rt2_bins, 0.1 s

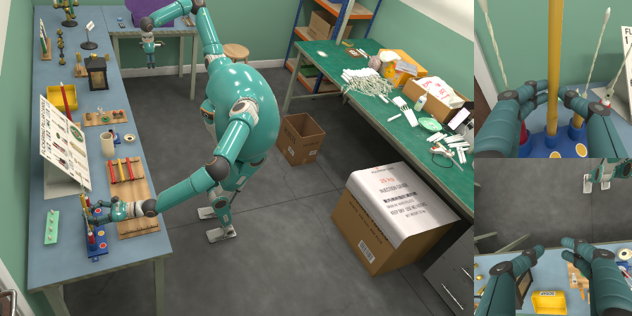R 358 -429 285, -8 -12 -99, 6 99 -12, 26, tips 0 -22 145, 12 21 146, -12 21 146. L 728 441 155, 97 -21 -14, -22 -98 -2, 10, tips 0 14 145, 12 -13 146, -12 -13 146. Base. Camera 605 1335 1260, -33 -66 -67, -94 32 14

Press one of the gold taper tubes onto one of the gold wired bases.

0 128 128 128 128 128 128 203 128 128 128 128 128 128 128 128 128 128 128 127 127 128 128 255 128 128 128 128 128 128 128 128 128 128 128 128
